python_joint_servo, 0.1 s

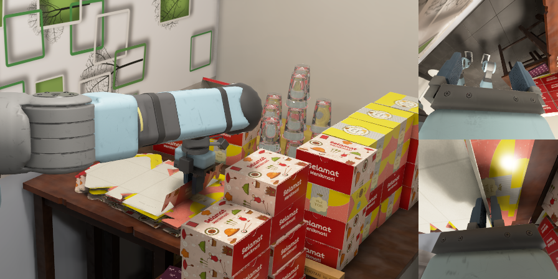R joints 77 54 -105 60 96 -64 50, 664 -602 68, 0 0 -100, -70 -71 0, 13. L joints 57 -10 -42 68 33 -115 49, 655 -70 245, 0 0 -100, 0 -100 0, 94. Torso joints 280. Camera -931 -322 873, 91 -18 -38, -17 -98 5
right.servo_j([1.348, 0.948, -1.837, 1.049, 1.682, -1.122, 0.876])
right.gripper.move(0.013)
left.servo_j([0.991, -0.172, -0.739, 1.180, 0.577, -2.010, 0.848])
left.gripper.move(0.094)
torso.move(0.280)

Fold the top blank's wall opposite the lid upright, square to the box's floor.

right.gripper.move(0.008)
